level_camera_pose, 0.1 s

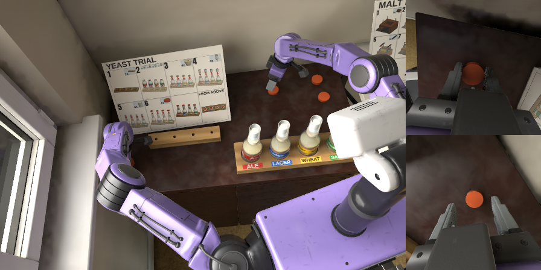R 149 1122 814, -15 99 7, 44 0 90, 64. L -404 1152 515, -18 98 -1, -8 0 100, 40. Base. Camera 1193, -10 88 47, 99 11 0
R537781453485599507544500590064 L399788379482598499492500600040 B500500500

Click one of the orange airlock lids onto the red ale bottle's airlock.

L401787379482598499492500600030
